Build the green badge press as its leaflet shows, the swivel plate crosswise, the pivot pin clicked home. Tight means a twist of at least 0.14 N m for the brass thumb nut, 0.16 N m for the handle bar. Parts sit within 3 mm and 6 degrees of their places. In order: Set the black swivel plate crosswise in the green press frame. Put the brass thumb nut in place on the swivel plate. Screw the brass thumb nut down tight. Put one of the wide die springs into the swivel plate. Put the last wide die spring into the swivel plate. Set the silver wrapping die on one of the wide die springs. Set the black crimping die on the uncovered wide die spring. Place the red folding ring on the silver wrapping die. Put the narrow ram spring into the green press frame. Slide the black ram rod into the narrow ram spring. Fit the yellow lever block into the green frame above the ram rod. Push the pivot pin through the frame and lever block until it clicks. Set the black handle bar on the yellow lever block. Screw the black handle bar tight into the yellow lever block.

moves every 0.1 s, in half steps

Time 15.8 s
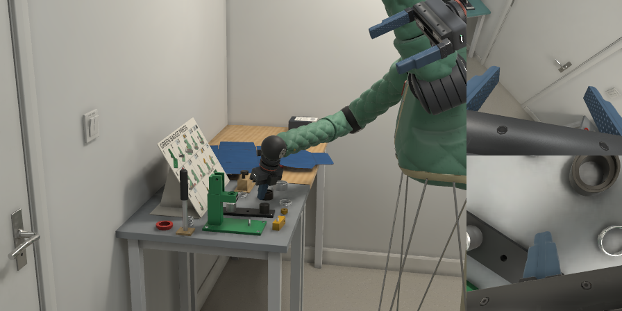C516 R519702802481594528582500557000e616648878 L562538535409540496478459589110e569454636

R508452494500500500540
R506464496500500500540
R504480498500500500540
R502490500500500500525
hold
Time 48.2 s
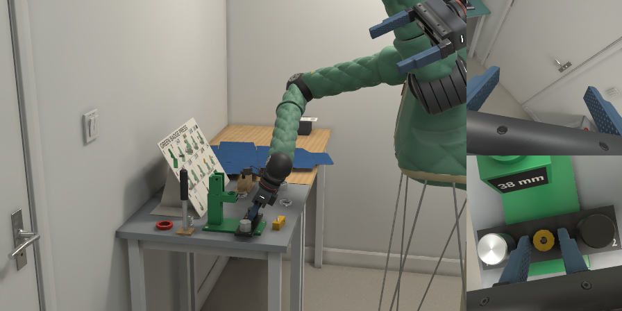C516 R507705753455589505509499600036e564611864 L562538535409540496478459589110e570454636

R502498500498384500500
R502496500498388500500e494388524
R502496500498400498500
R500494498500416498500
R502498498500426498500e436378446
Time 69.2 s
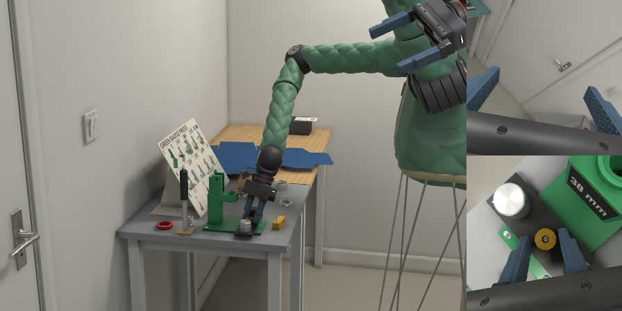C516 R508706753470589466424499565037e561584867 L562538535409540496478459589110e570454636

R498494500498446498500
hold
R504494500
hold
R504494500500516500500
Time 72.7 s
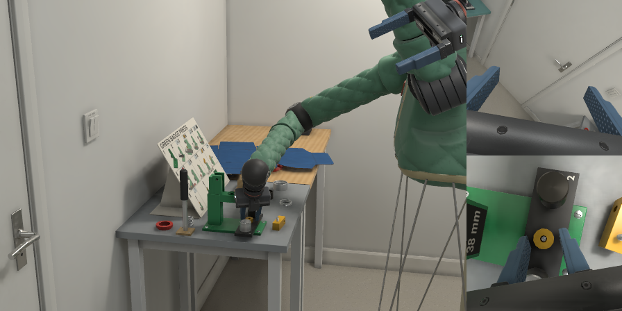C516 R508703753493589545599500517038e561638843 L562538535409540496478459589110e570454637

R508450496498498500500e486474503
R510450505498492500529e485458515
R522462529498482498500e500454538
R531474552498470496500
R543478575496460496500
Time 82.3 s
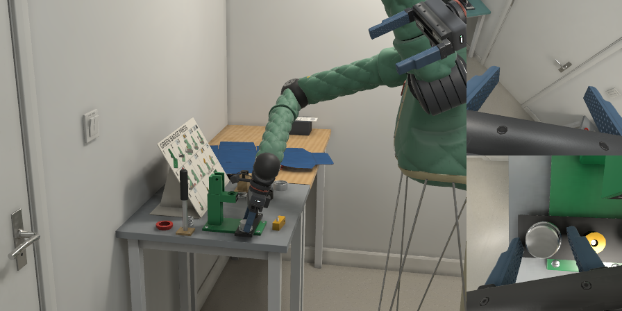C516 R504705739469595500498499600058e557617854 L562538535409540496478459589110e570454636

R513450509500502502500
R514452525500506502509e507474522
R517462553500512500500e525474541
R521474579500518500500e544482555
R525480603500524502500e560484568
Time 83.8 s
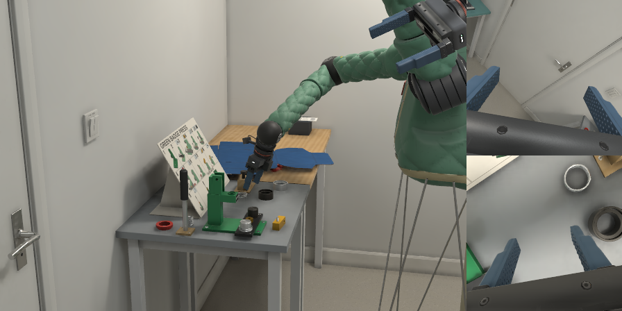C516 R510693809471594519554500584067e600601892 L562538535409540496478459589110e570454636

R471518608500526502500
R474526594500522500500e519500509
R478532570500516500500
R485538543502510502500
R491540523
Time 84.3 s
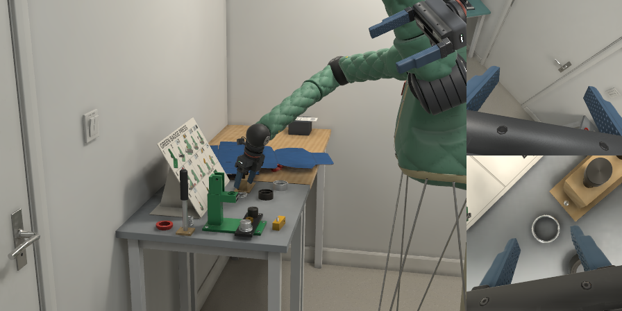C516 R503701831475594524568500573067e606602894 L562538536409540496478459589110e570454636

R496526506
hold
R502496498500502500500
hold
R502496500500500500500
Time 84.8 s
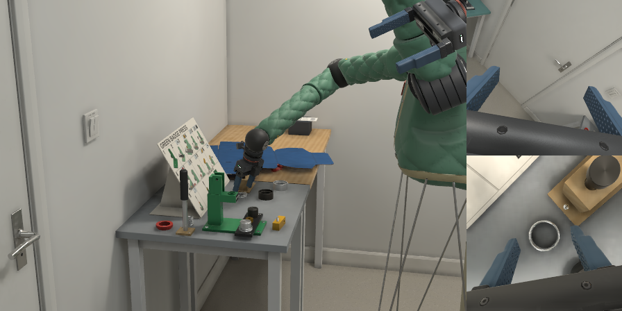C516 R503705832475594524569500572067e605604894 L562538535409540496478459589110e570454636

R502500500
R500510500
R498522498
R496526498
R498524500
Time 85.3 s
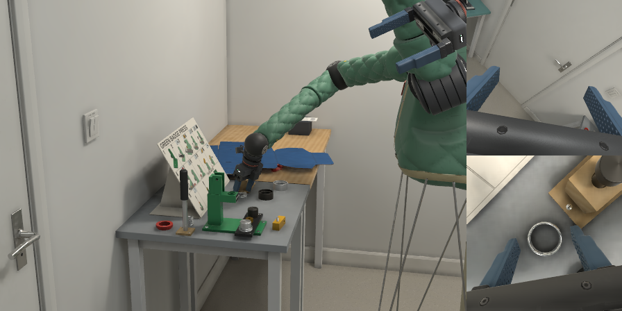C516 R502710832475594524569500573067e604606893 L562538535409540496478459589110e570454636

R500514500e488506493
hold
hold
R504498500500500500460
R502498500500500502460
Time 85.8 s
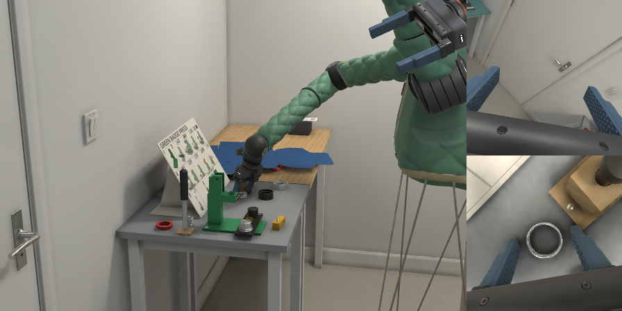C516 R502711832475594524569500573067e604606892 L562538535409540496478459589110e570454636

R502498500500500502460
R502498500500500500460
R502498498500500500490
R502498498500500500490
R502498498500500500490
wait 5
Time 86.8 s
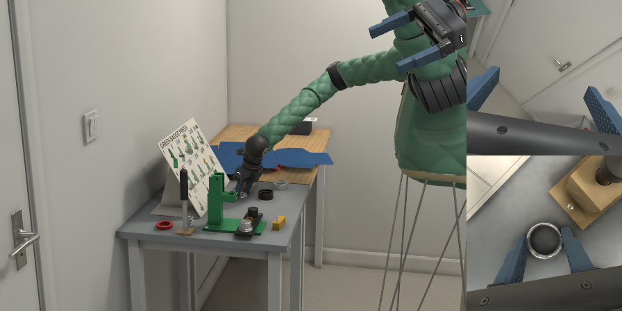C516 R502711832474594524569500573044e604607892 L562538535409540496478459589110e570454636

R502480500
R502462498500498500500
R501452488500494500500
R504454472500488500500
R509462445500476500500e482486495
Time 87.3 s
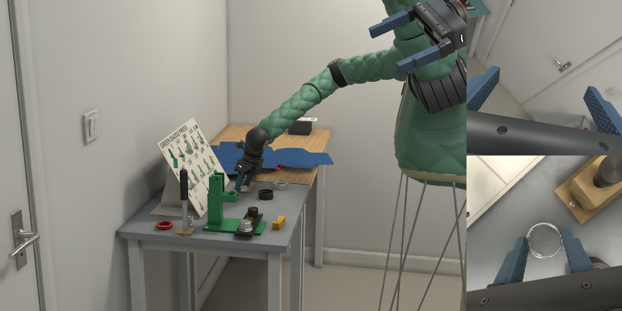C516 R502704829473594523566500575044e605604894 L562538536409540496478459589110e570454636

R513472421500464500500e475490492
R514480403500454500500e469500486
R515480393500450500500e465500484
R517478389500448500500e461502480
R519480387498448500500e457498479
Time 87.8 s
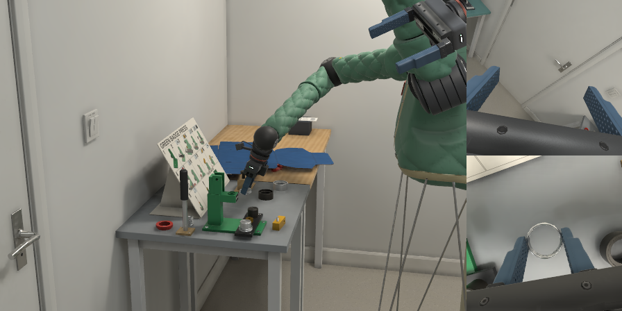C516 R506698802466594510527500596044e598602891 L562538535409540496478459589110e570454636

R521482390498448500500e454496477
R519478391500448500500
R521480390500450500500
R519482395498452500500e446496467
R517488415498460500500
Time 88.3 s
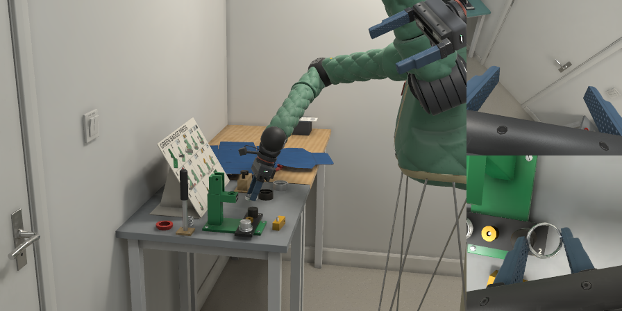C516 R510693774465593493482500598044e586602884 L562538535409540496478459589110e570454636

R510498441500470500500
R510516465500482500500
R507522484
R504516494498498500500
R502504500
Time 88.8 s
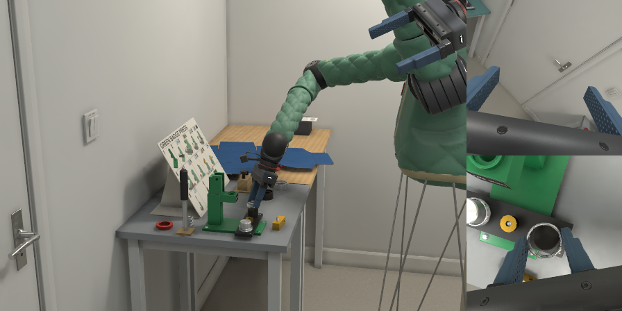C516 R511697768466593489471501596044e581604881 L562538535409540496478459589110e570454636

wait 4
R502496500
hold
R502496500
hold
hold
R500502500
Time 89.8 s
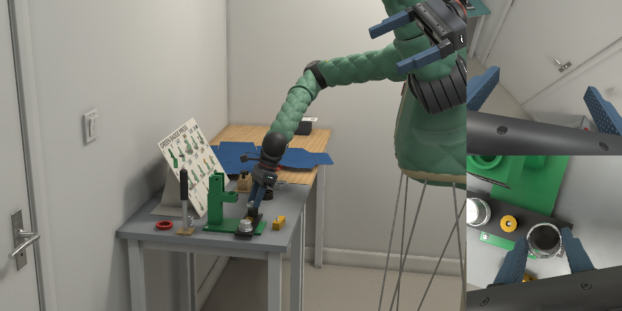C516 R511697768466593489471501596044e581604881 L562538535409540496478459589110e570454636

R498506500502500500500
R498512500
R502518500
R504526502
R504530502e496514492
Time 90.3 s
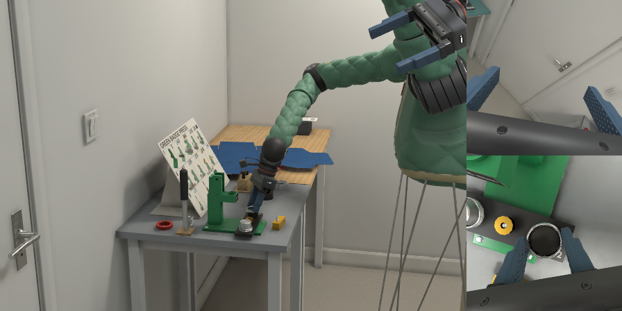C516 R511702767466594490471500596044e581606879 L562538535409540496478459589110e570454636

R502526502e494510492
R500522500
R502514500
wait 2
R504498502500500500514
hold
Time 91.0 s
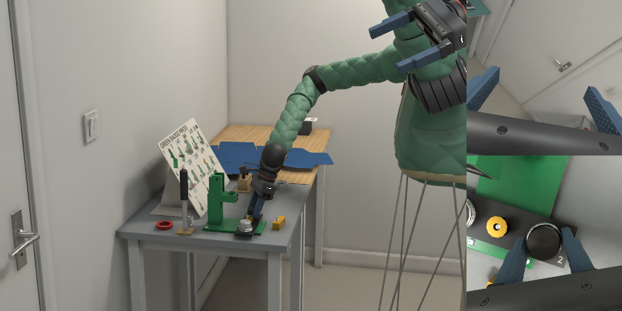C516 R511706767466594490471500596044e580608878 L562538535409540496478459589110e570454636

hold
R502498500
hold
hold
R504488502
R506468502
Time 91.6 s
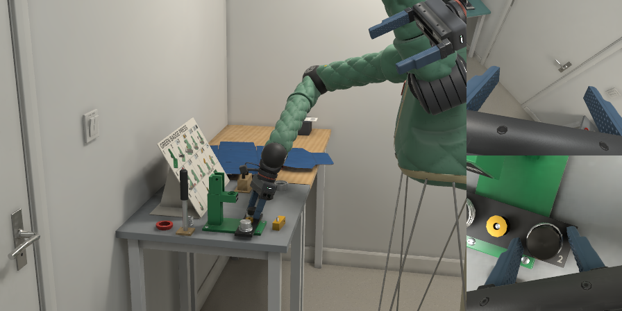C516 R511706768466594490471500596058e580608879 L562538535409540496478459589110e570454636

R510454507
R513450515500504502500e511474515
R518462533500512502522e521474523
R524476559500520500500
R529490584500528498500
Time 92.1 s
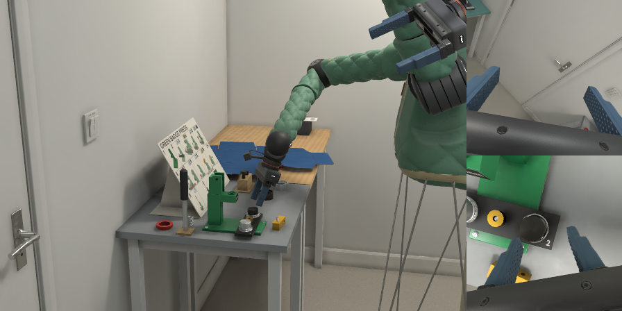C516 R514697772465593492477500597058e587603885 L562538535409540496478459589110e570454636

R532494600500534498500
R537496610500538500500e583488547
R539496614500540500500e585482545
R537494614500540500500e587482541
R537494610500540498500e585482537
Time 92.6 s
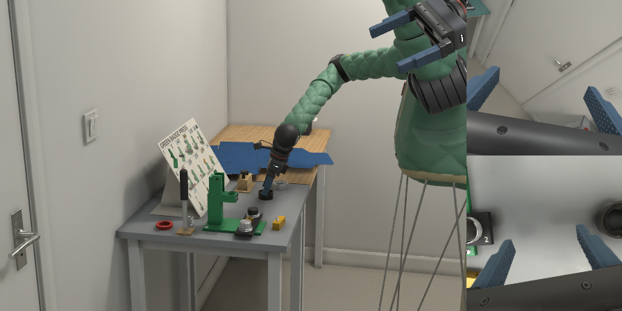C516 R523696799465594503509500600080e610599897 L562538535409540496478459589110e570454636

R539494612500540498500e584480533
R537494610500540498500e582480529
R537494612500540500500e580480523
R539496610500538500500e575482517
R539496608502538498500e573482517
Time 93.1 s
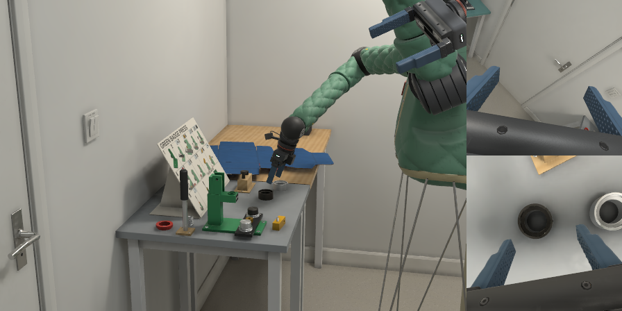C516 R534695831469594515546501589080e633593904 L562538536409540496478459589110e570454636

R539494606502538498500e567480514
R532500594500534500500e555484509
R523514573500526500500e534490506
R513526547500516498500e508504499
R504536526502508498500e492514499
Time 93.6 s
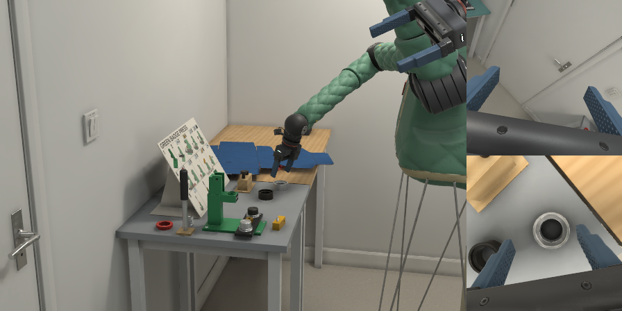C516 R540697852475594522567501574080e646590906 L562538536408540496478460589110e569454636

R501530510502504500500e486516497
R500516502e488506499
hold
hold
hold
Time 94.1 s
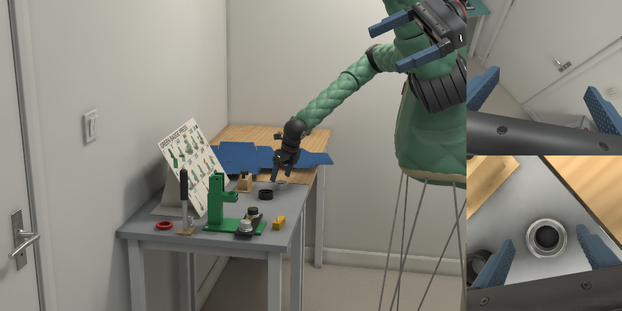C516 R540702855476594523569500572080e645591906 L562538536409540496478459589110e569454636

hold
hold
R500496496
hold
hold
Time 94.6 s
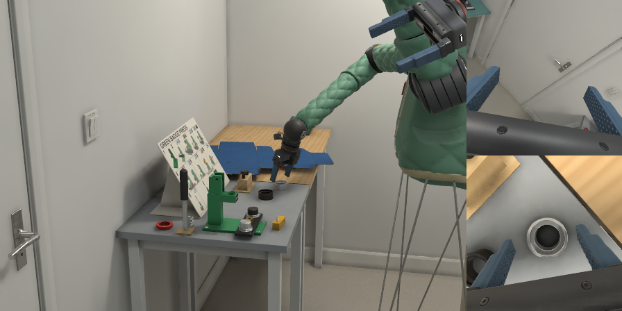C516 R540702854476594523569500572080e645592906 L562538536409540496478460589110e569454636

hold
R504506498
R508516497
R506526498
R502528500
